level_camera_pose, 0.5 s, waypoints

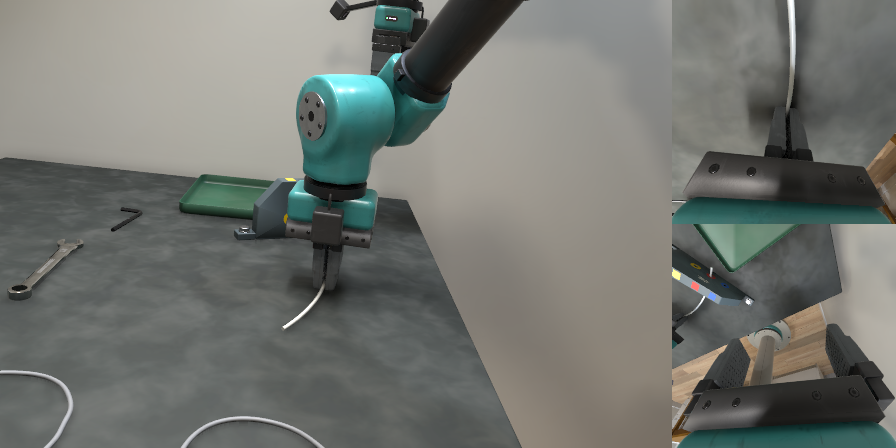R 91 51 987, 0 100 0, 28 0 96, 94. L 18 265 666, 2 100 8, 99 -1 -13, 3. Camera 1081, 3 29 96, 99 -11 0
R523513497500600500528500596094 L505566416502600508599499487003

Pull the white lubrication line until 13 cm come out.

L504564432500600510600499506000
